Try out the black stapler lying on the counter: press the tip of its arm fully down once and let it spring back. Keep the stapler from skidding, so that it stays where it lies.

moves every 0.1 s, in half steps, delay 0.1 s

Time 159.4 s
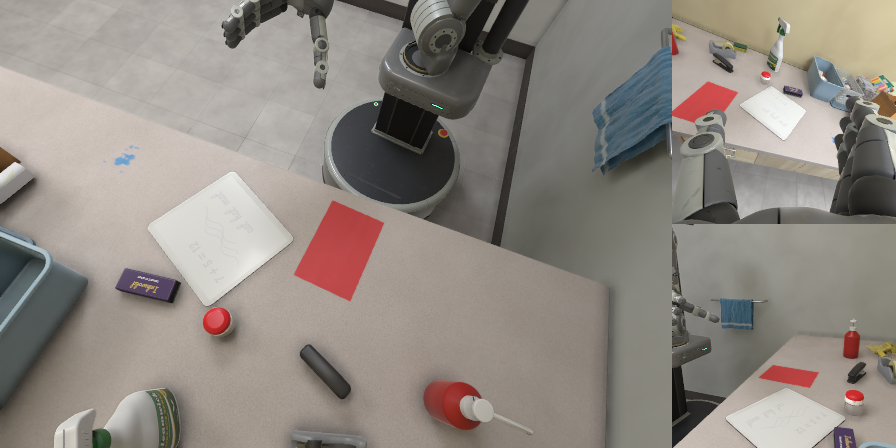C566 R481617387463535414408471528152t500408676i530590678m500590678r470590678e595547456

hold
Rt500509504i500495502m500495502r500495502
Rt500540512i500476509m500476509r500476509
Rt500581510i500449513m500449513r500449513
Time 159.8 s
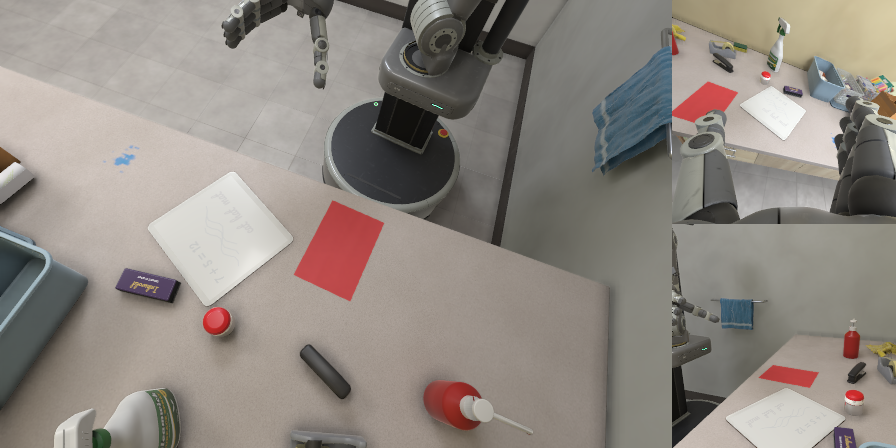C566 R481617387463535414408471528152t500409677i530590678m500590678r470590678e595547456

Rt500612491i500435509m500435509r500435509
Rt500604474i500442502m500442502r500442502
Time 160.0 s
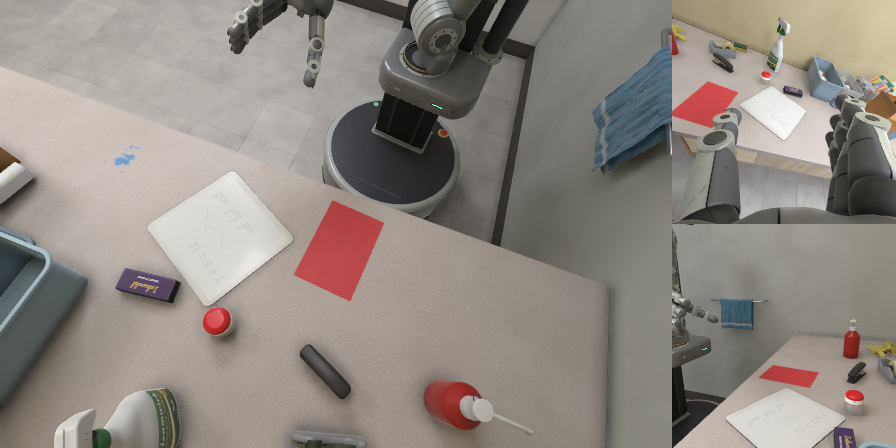C566 R481617387463535414408471528107t500439687i530569687m500569687r470569687e595547456

Rt500570472i500464498m500464498r500464498
Ri500489499m500494500r500489499
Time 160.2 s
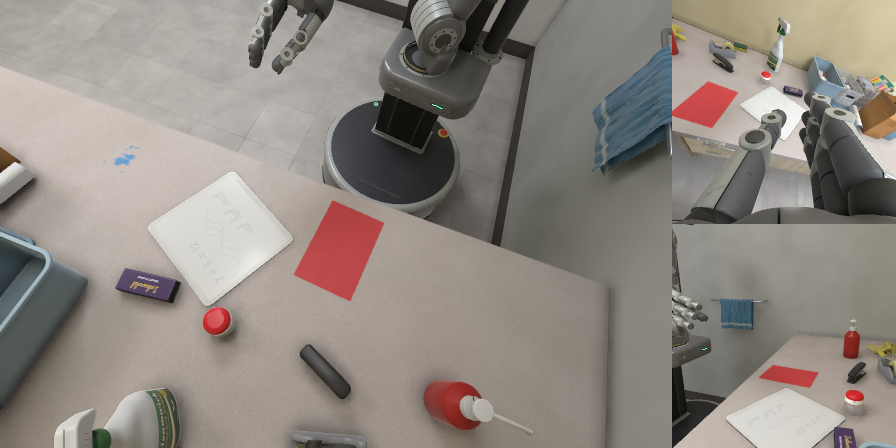C566 R481617387463535414408471528000t500508682i530528691m500528691r470528691e595547456

Rt500519488i500498499m500489499r500498499
Rt500512491i500495490m500473488r500495490
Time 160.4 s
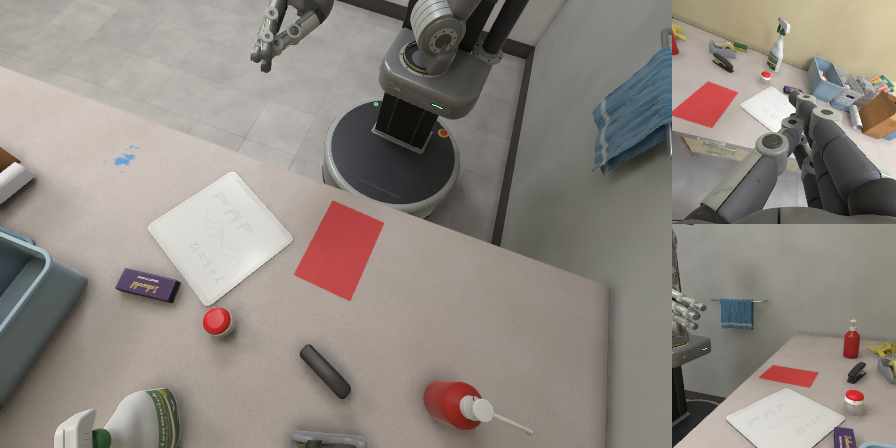C566 R481617387463535414408471528000t500519677i530514689m500535692r470514689e595547456

Rt500492499i500493470m500467467r500493470
Rt500483499i500500451m500477448r500500451
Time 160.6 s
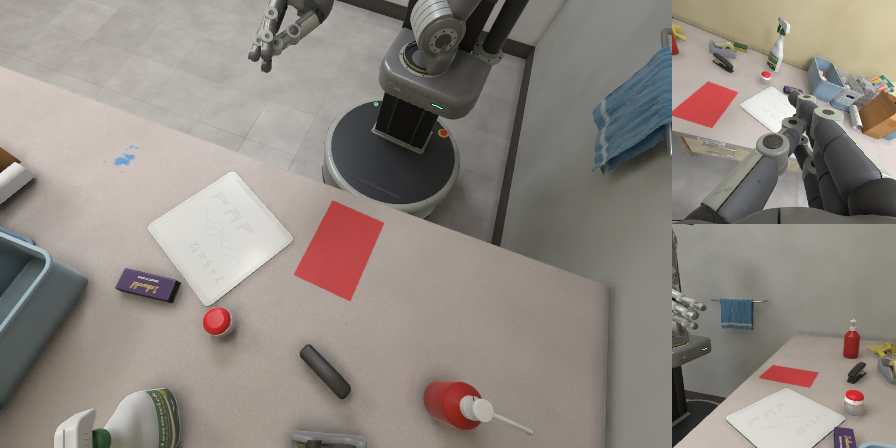C566 R481617387463535414408471528000t500521676i530512687m500535691r470512687e595547456

Rt500479501i500507458m500483451r500507458
Rt500478505i500510474m500480457r500510474
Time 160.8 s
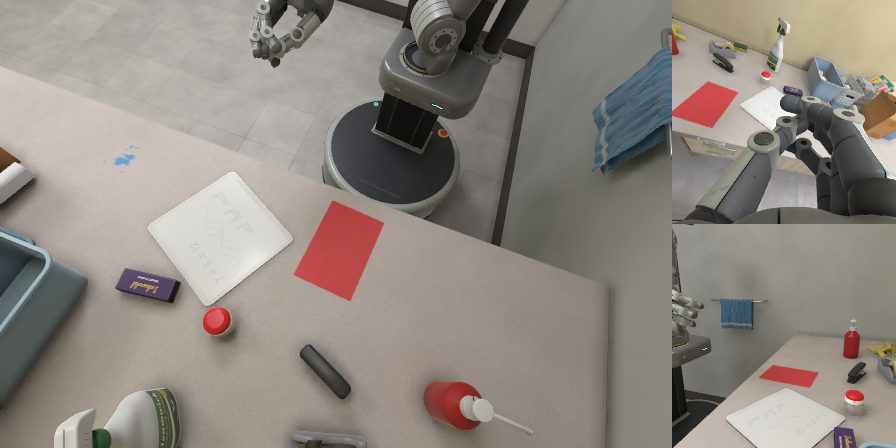C566 R481617387463535414408471528000t500521670i530504660m500536677r470504660e595547456

Rt500491500i500505490m500489475r500505490
Rt500493501i500504496r500504496
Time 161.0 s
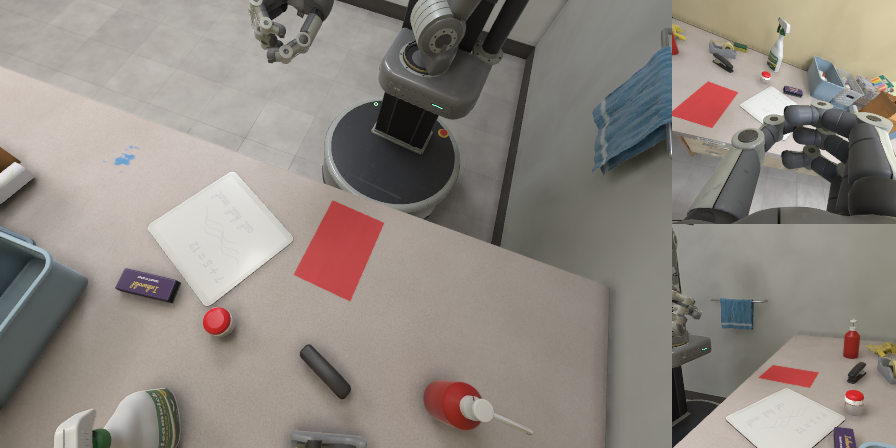C566 R481617387463535414408471528000t500505674i530511637m500517642r470511637e595547456

Rt500496501i500502498m500500497r500502498
R505502484500502498500
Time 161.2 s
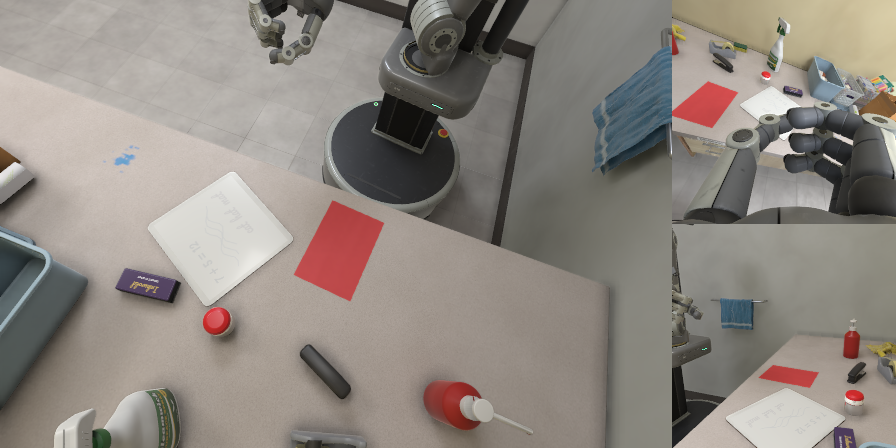C566 R481617387463535414408471528000t500502673i530513633m500517635r470513633e595547456

R514506457502502494500t500499501m500499499
R523510429502504488500t500500501
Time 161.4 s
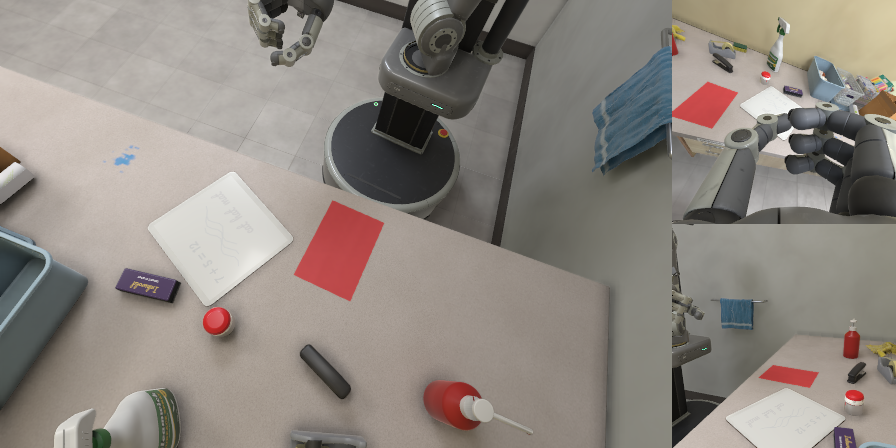C566 R482617386463536414408471528000t500499675i530514633m500516633r470514633e595548456

R529514409503506484500
R532518399503506484500m500499499
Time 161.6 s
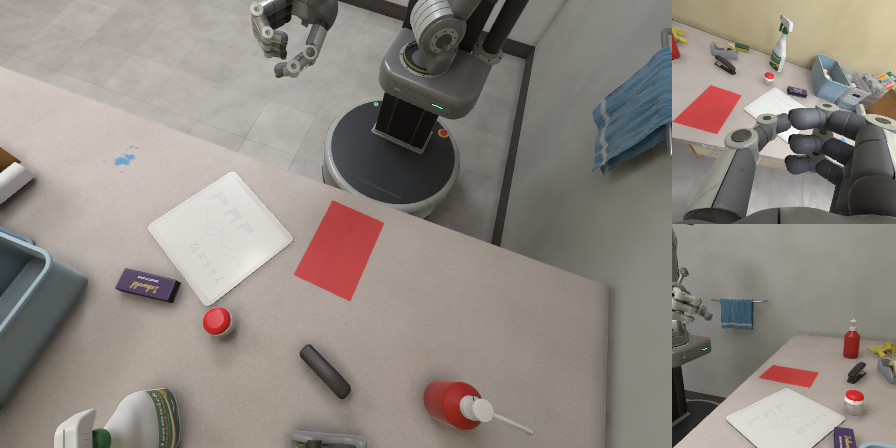C566 R484618378463538415408475529000t500499675i530514632m500516633r470514632e596548456

R534518397503508484500
R534520399503508484500t500501500m500499499
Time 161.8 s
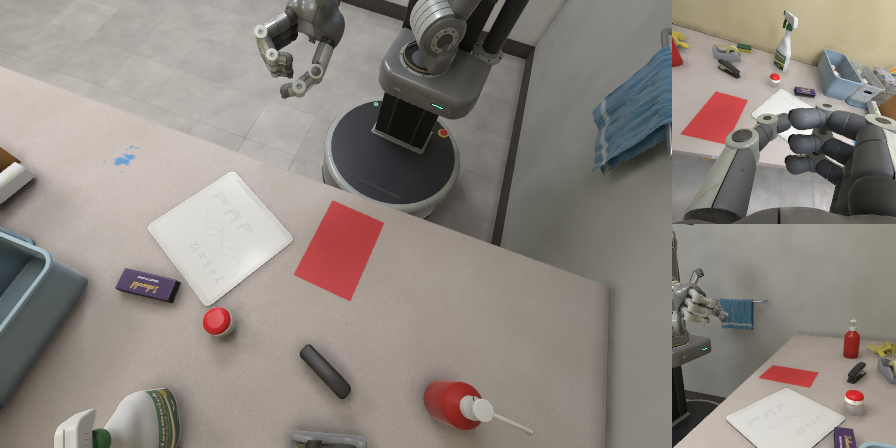C566 R488620367464541416407481531000t500499676i530514632m500516633r470514632e596548456

R534520399503506484500m500499500
R532522397503506484500
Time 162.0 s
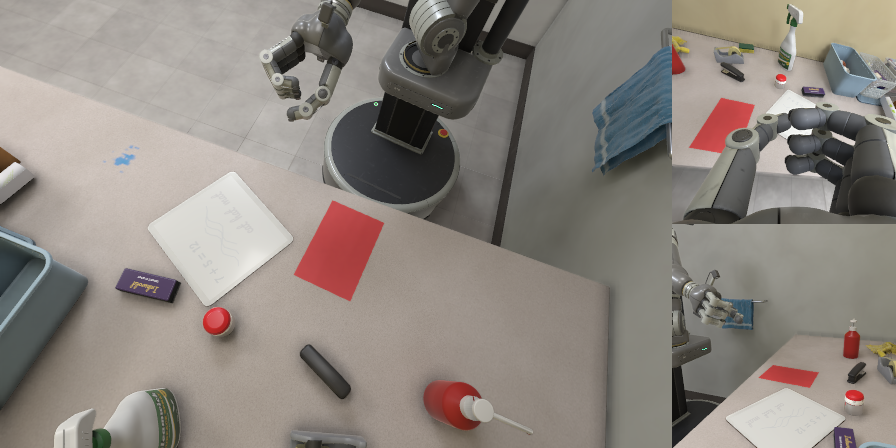C566 R492622356464545418407486533000t500499676i530514632m500515632r470514632e594547455

R532522397501508484500
R534524397501508484500
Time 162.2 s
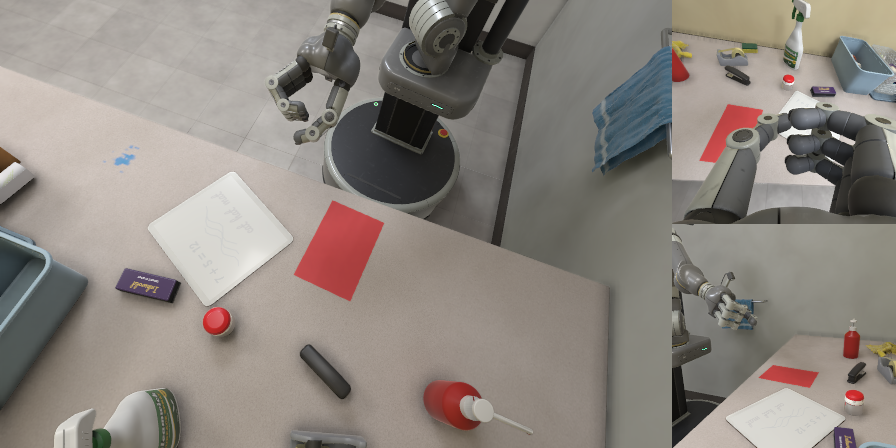C566 R495625344466548420407492535000t500500676i530514632m500515632r470514632e589547453

R532526399503506482500
R529522411503506484500
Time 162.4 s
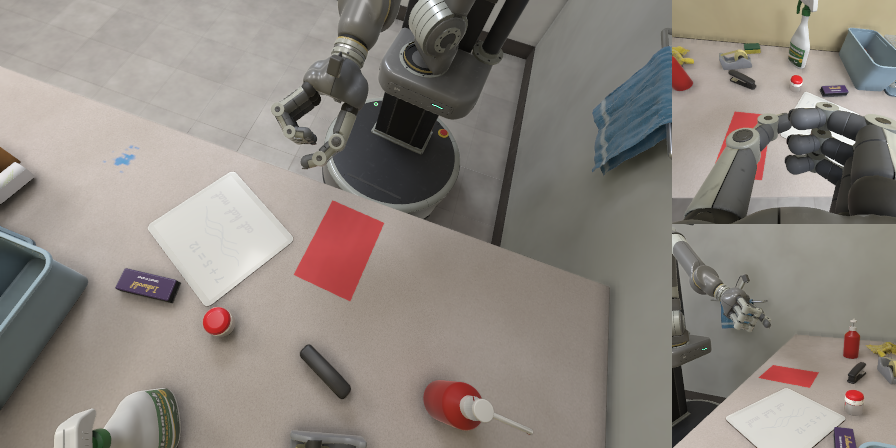C566 R499628333466551421407497538000t500500675i530514632m500515632r470514632e583546451

R521516431502504490500
R518512445502502492500
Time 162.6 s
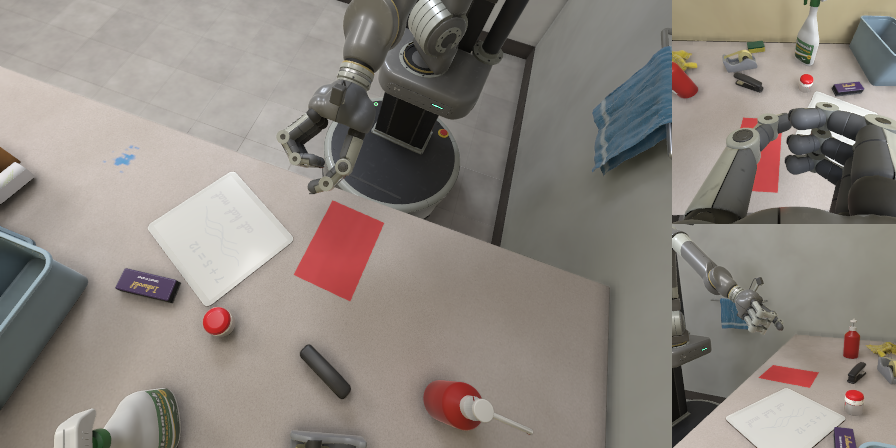C566 R503631321468555423409504540000t500500675i530514632m500515632r470514632e572546446

R514514449502504492500
R514512455500504492500
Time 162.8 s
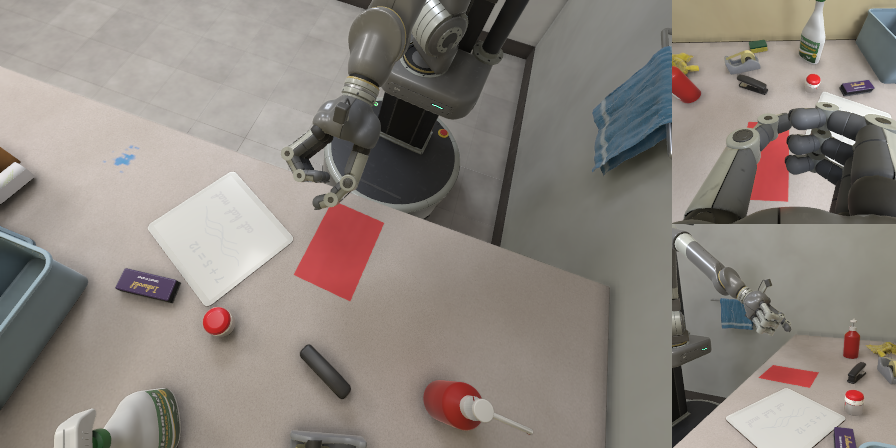C566 R504632317469556423409505541000t500500675i530514632m500515632r470514632e570546445

R511508466500502494500
R507504472502502496500e491504478
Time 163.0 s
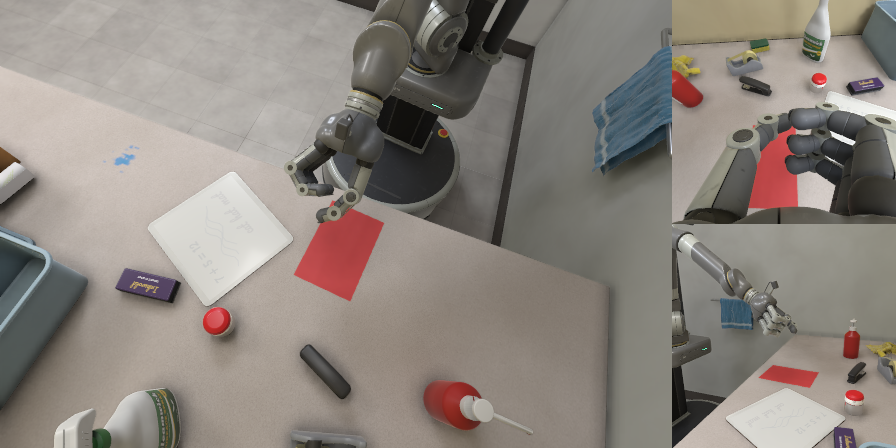C566 R506634312470557424410508542000t500500675i530514632m500514632r470514632e566547442

R509506472502502494500e499504474
R511506468502502494500e501504468
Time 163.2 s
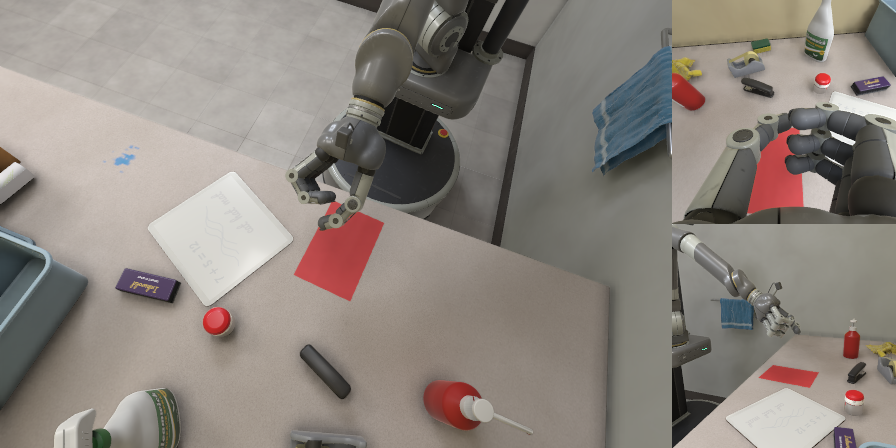C566 R506635309470558424410509543000t500500675i530514632m500514632r470514632e564548440

R511510466502502494500e503506466
R511510468502502496500e505506468
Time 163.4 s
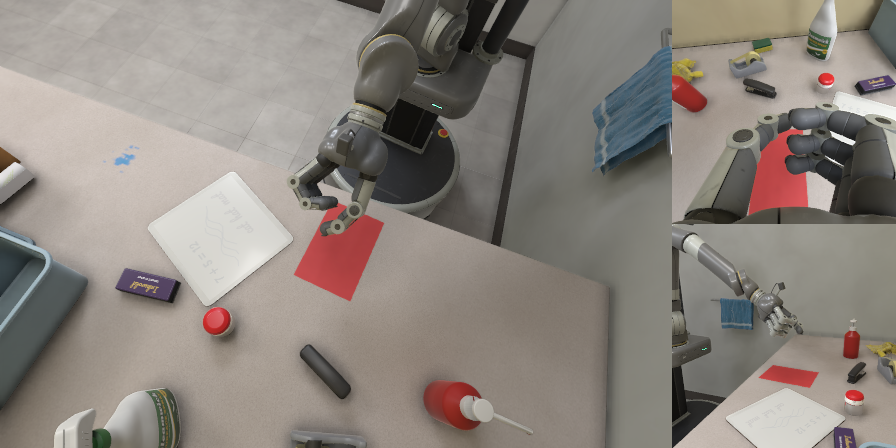C566 R508636306471559425410511543000t500500675i530514632m500514632r470514632e564548437

R513510466502502496500e505508466
R514514455502504492500e504510456
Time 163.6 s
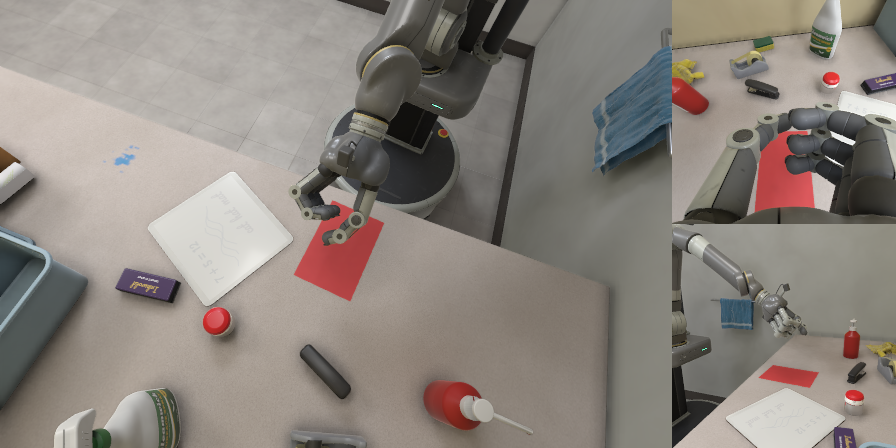C566 R509637302472560425411512544000t500500675i530514632m500514632r470514632e565549434

R516518447502504490500
R518518445502504492500
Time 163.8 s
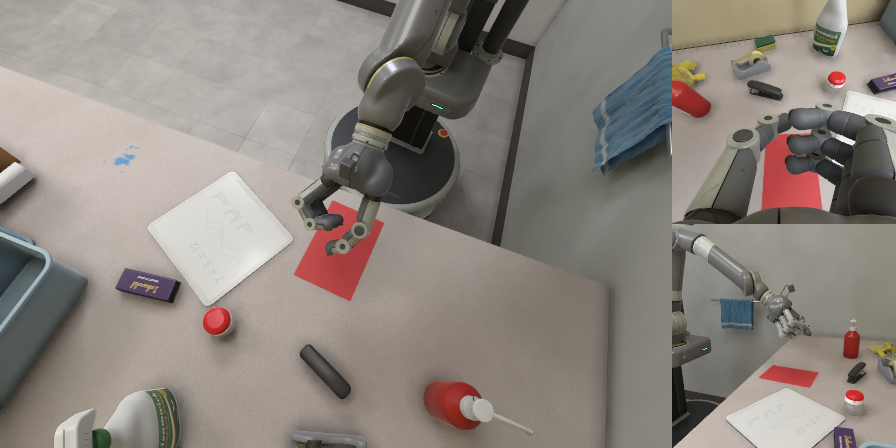C566 R510638298472561426412515545000t500500675i530514632m500514632r470514632e565550429

R521522431502506488500
R529530411501506486500
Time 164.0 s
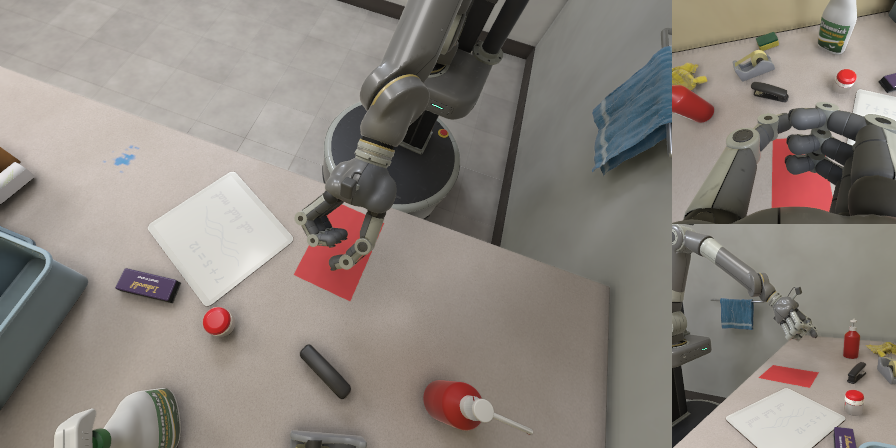C566 R512640292473563427413517546000t500500675i530514632m500514632r470514632e566552423

R530538403501506484500e507542412
R533536405501506484500e507546414
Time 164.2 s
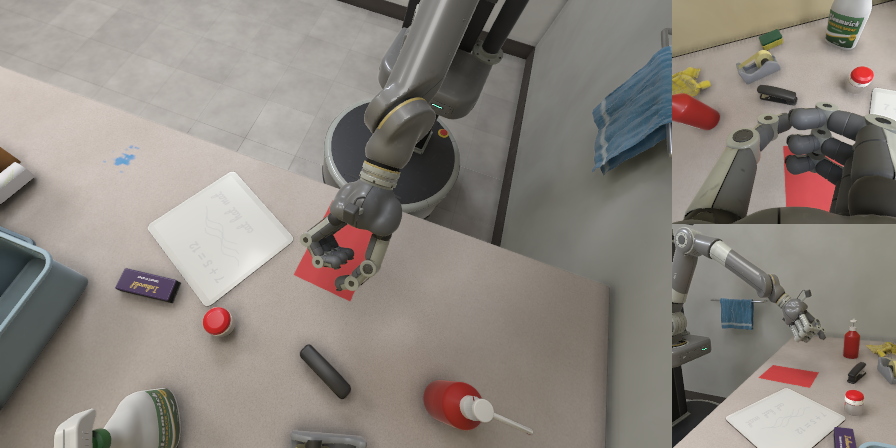C566 R515644282476565428415522549000t500500675i530514632m500514632r470514632e568555413

R527530417501506486500e507546424
R524524433502504488500
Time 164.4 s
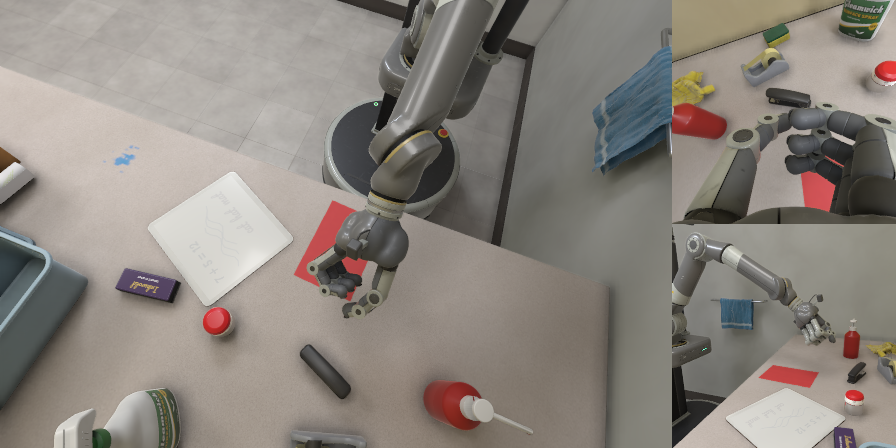C566 R520649269479568430419527551000t500500675i530514632m500514632r470514632e569563399

R511514462
hold
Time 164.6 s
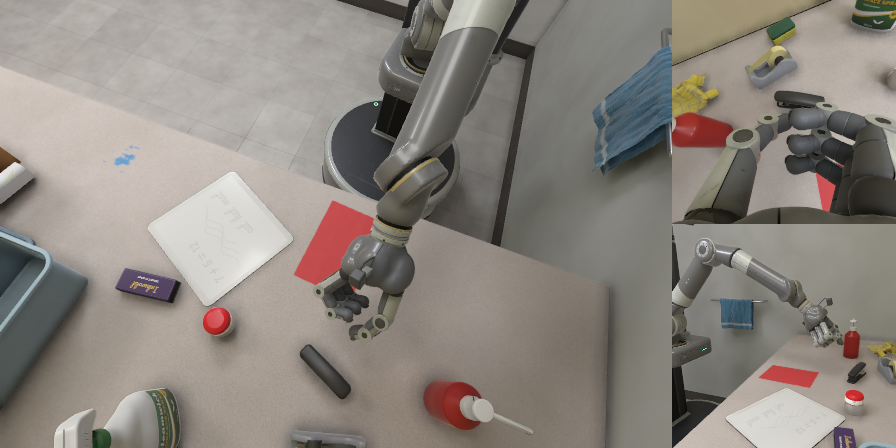C566 R522651263480569431420530553000t500500675i530514632m500514632r470514632e569565396

R500498500
hold
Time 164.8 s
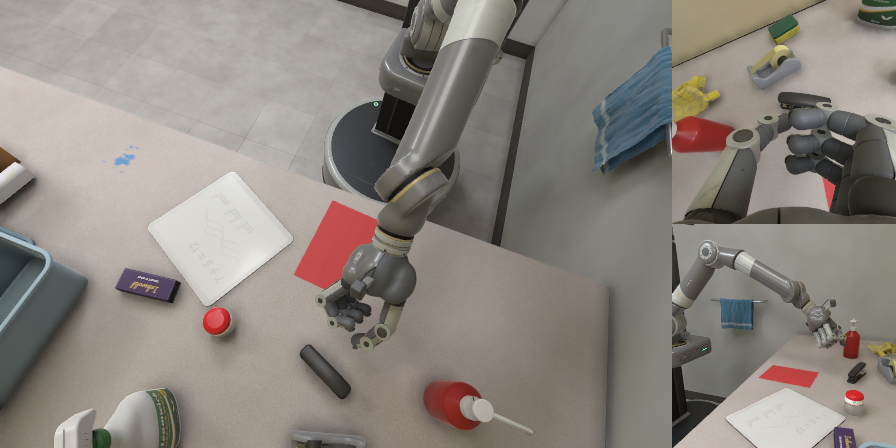C566 R522652262480569431421530553000t500500675i530514632m500514632r470514632e569566395

R500500500
R495504486
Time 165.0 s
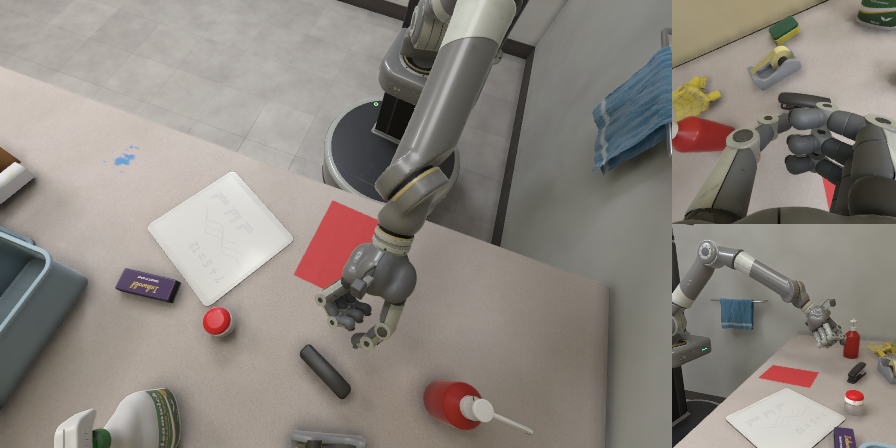C566 R522651262480569430420530553000t500500675i530514632m500514632r470514632e569566395

R491510466
R486520450
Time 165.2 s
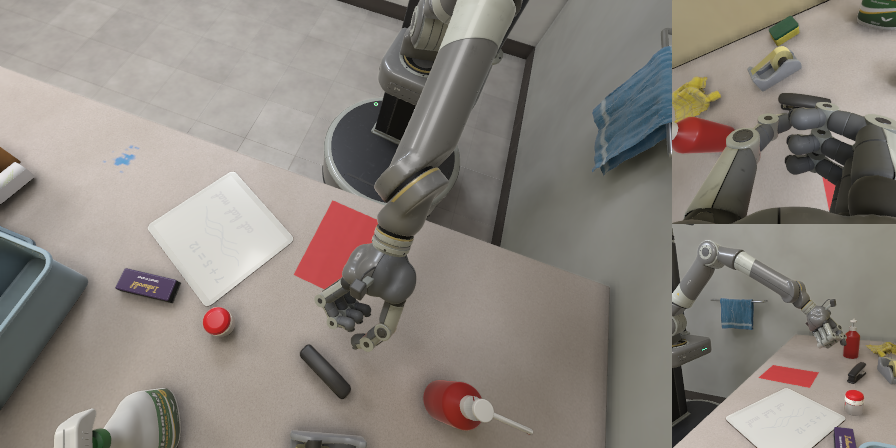C566 R522651260480569430420530552000t500500675i530514632m500514632r470514632e569567394

R484522443500502500500
R484528443
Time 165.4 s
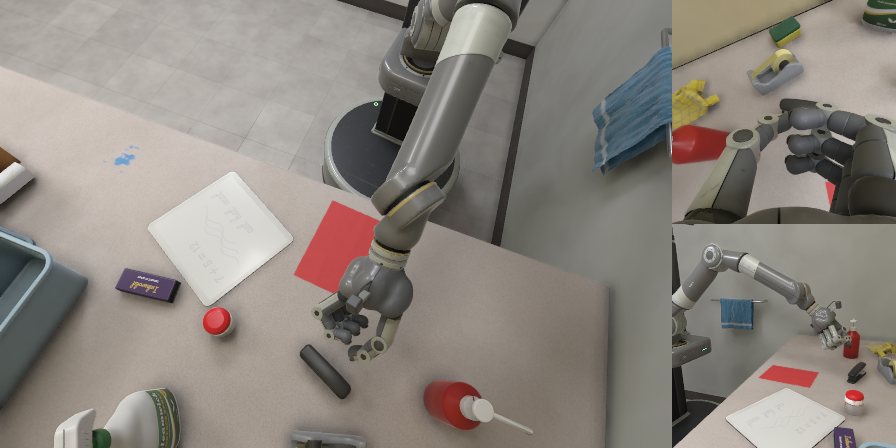C566 R520654255480569431420530553000t500500675i530514632m500514632r470514632e568571389

R486534446
R489536462
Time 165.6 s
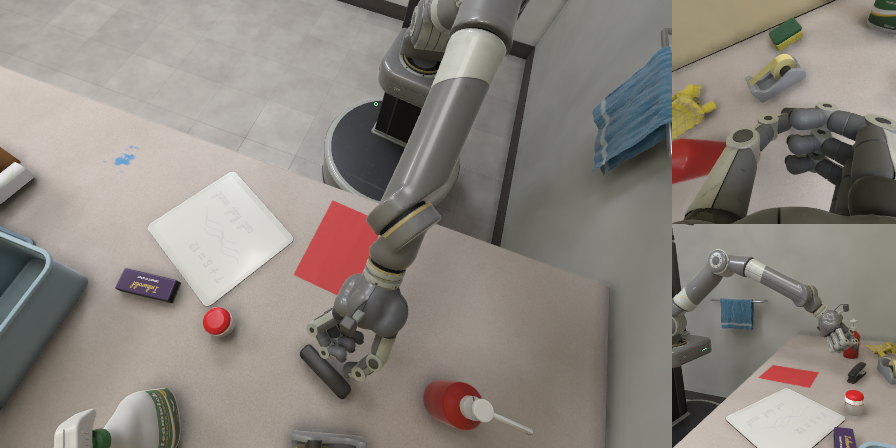C566 R519657249480570431421530553000t500500675i530514632m500514632r470514632e568577383

R495536480
R500532492
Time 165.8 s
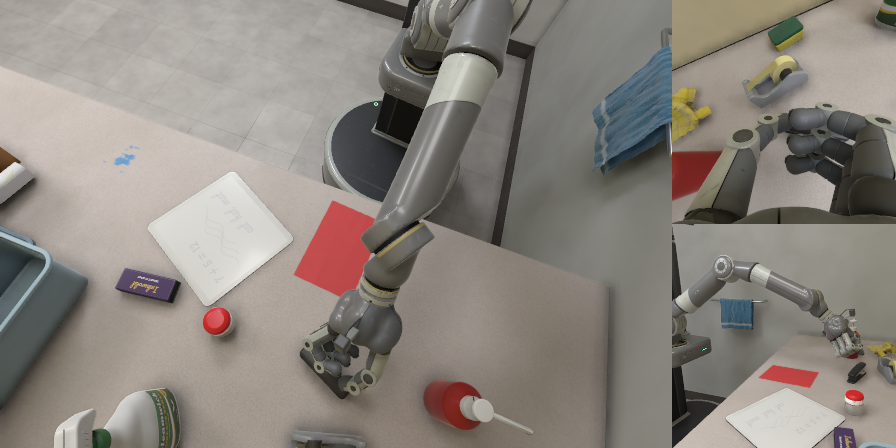C566 R517662243480570431421530553000t500500675i530514632m500514632r470514632e566583378

R498528498
R500524500
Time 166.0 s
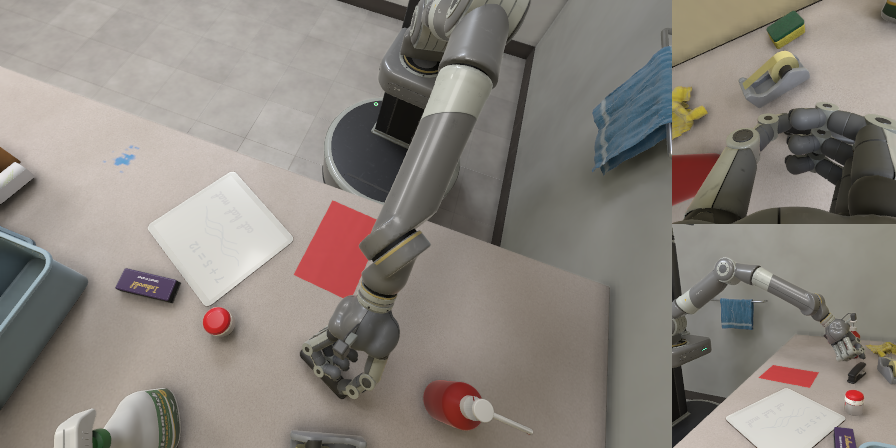C566 R517665243480569431421530553000t500500675i530514632m500514632r470514632e566584377

R502524498
R504524498
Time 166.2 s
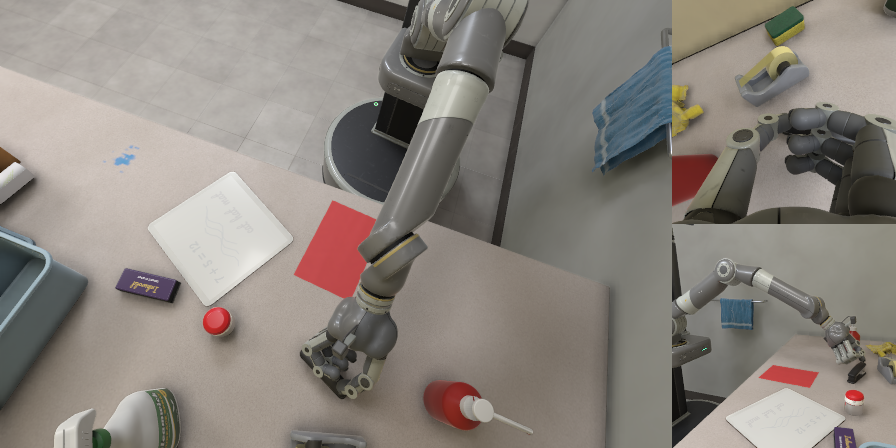C566 R517667243480569431421530553000t500500675i530514632m500514632r470514632e565585377

R504530498t500500501
R502532498
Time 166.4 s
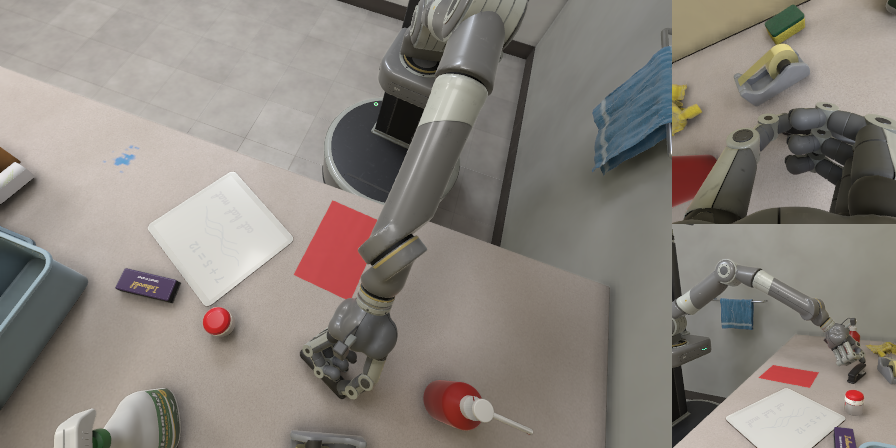C566 R517669242480569430421530553000t500500675i530514632m500514632r470514632e565586376

R502534498
R502536498
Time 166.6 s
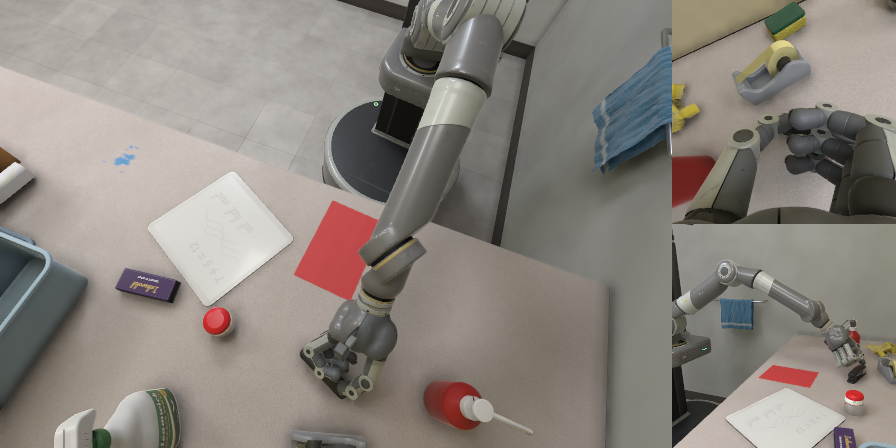C566 R518671242480568430421531553000t500500675i530514632m500514632r470514632e565587376

R502536500
R502536500t500499502
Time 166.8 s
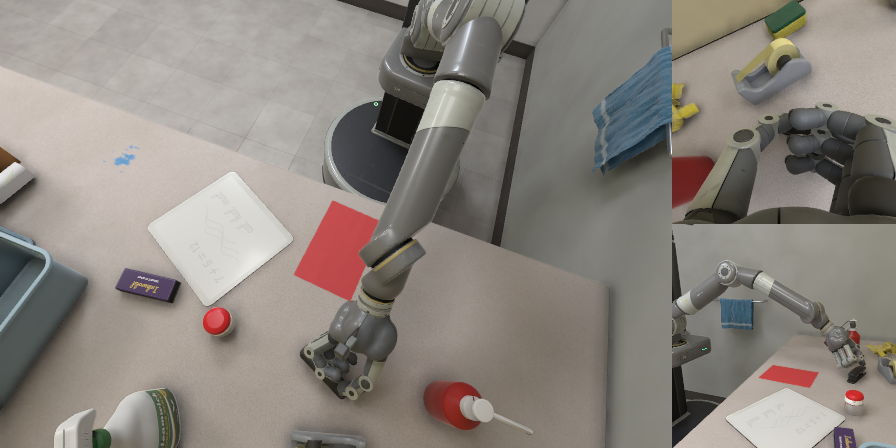C566 R518671242479568429421531553000t500501675i530514632m500514632r470514632e565587375

hold
Rt500498502
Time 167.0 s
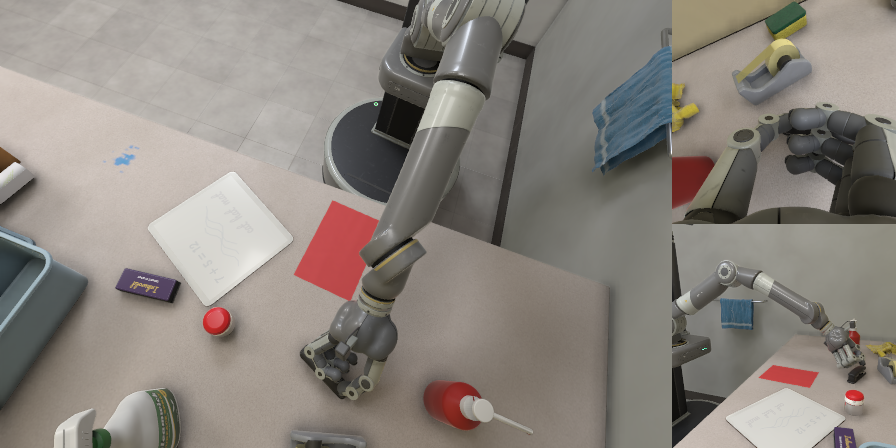C566 R518671242479567429421531553000t500501675i530514632m500514632r470514632e565587375

hold
Rt500497503
R500528502
R498518502
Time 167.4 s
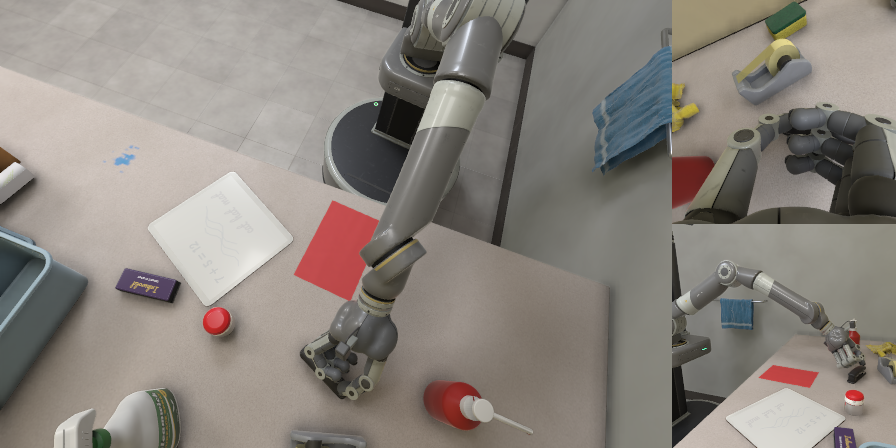C566 R518671242479567429421531553000t500501675i530514632m500514632r470514632e565587375

R498504502
R496488502t500498502
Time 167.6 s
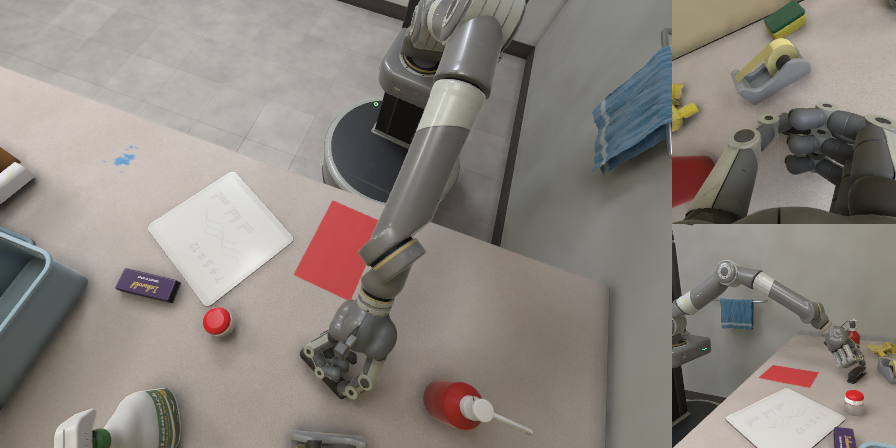C566 R517670242479568430421531553000t500500677i530514632m500514632r470514632e565586376

R496478502
R498474502
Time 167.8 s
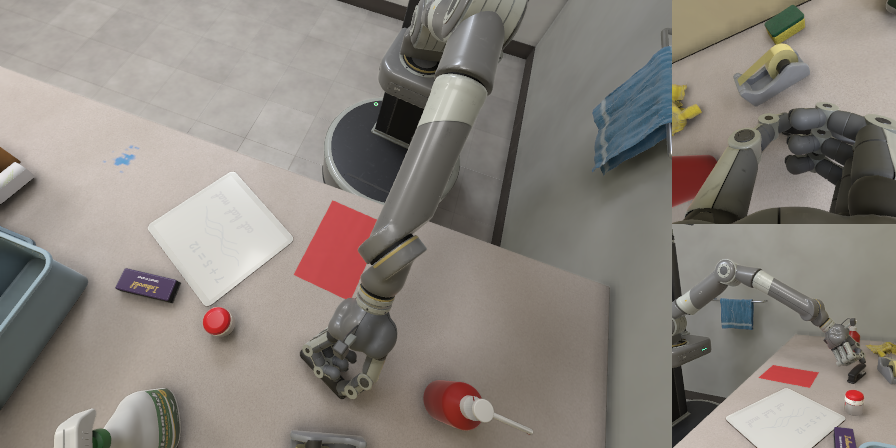C566 R517667243480569430421530553000t500499677i530514632m500514632r470514632e565585377

R502462504t500499500
R502446510t500501499
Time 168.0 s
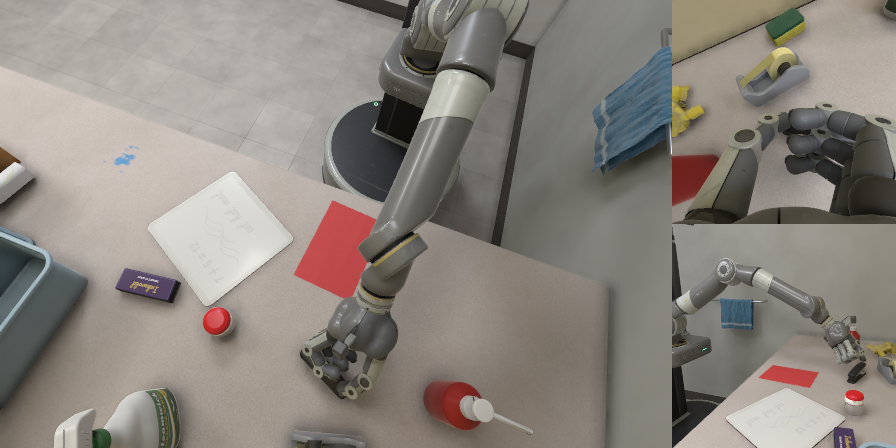C566 R517665243480569431421530553000t500499678i530514632m500514632r470514632e566585377

R505442524t500501498
R511444538
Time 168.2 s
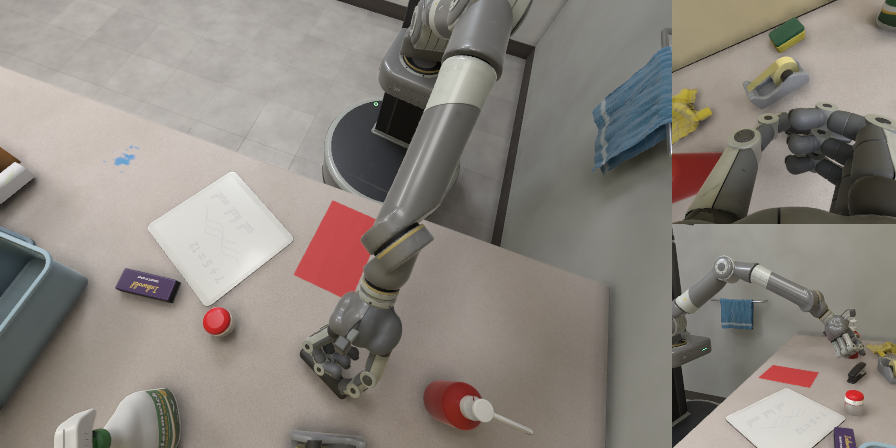C566 R517659244480569430421530553000t500499677i530514632m500514632r470514632e567582379

R516446553
R516456561
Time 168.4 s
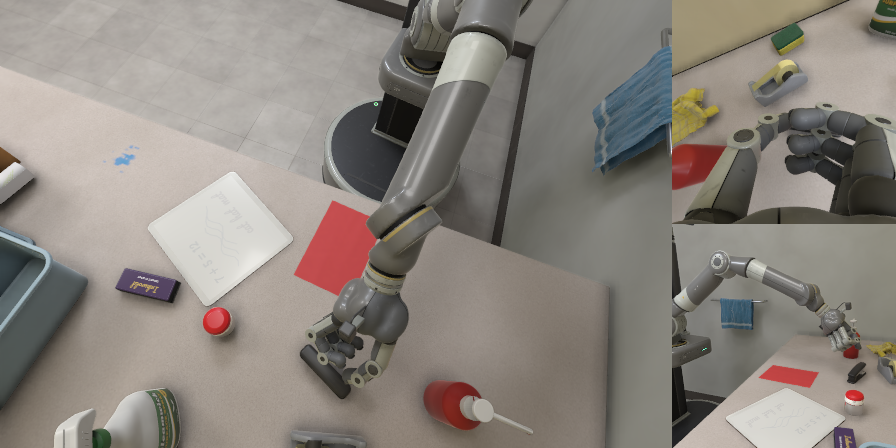C566 R519652249480569430421531553000t500500676i530514632m500514632r470514632e568577383

R514470556
R514480546
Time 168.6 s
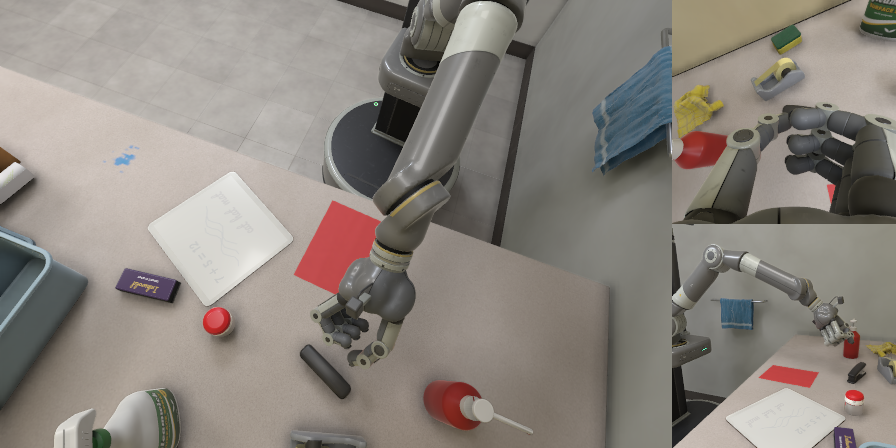C566 R521648256480569430421531553000t500500676i530514632m500514632r470514632e570570390

R509490528
hold
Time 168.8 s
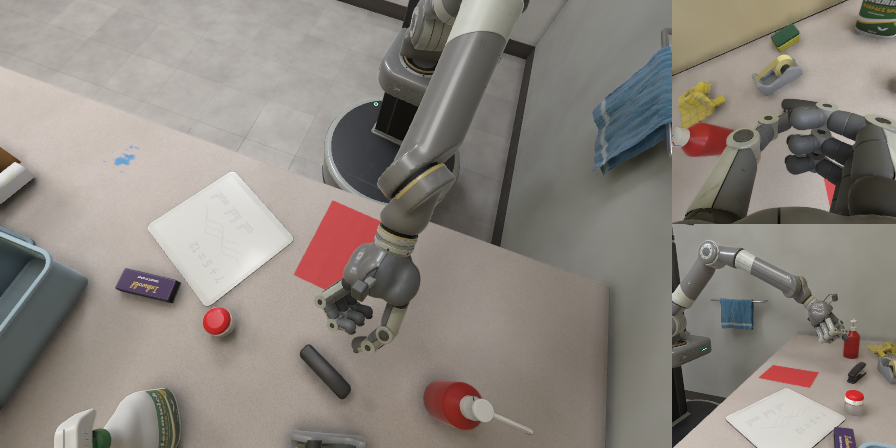C566 R522646261480569430421531553000t500500676i530514632m500514632r470514632e571566394

hold
hold
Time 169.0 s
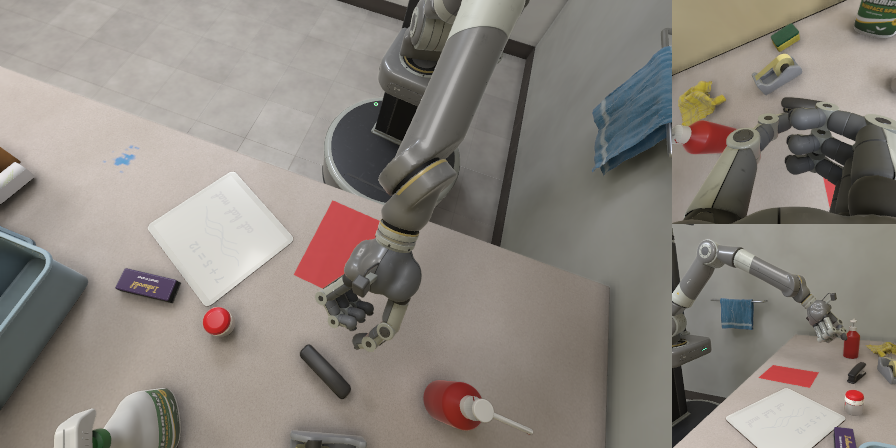C566 R522646261480569430421530553000t500500676i530514632m500514632r470514632e572566396

hold
hold
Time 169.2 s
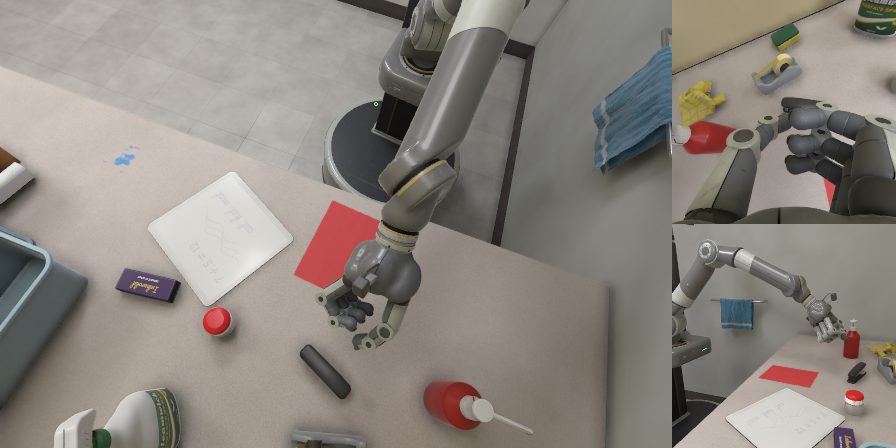C566 R522646261480569431421530553000t500500676i530514632m500514632r470514632e572566395

hold
hold
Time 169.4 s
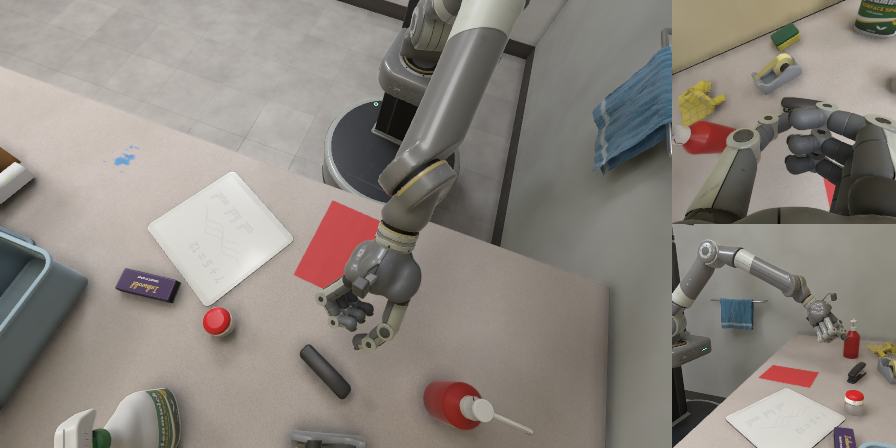C566 R522646261480569431421530553000t500500676i530514632m500514632r470514632e572566395

hold
hold
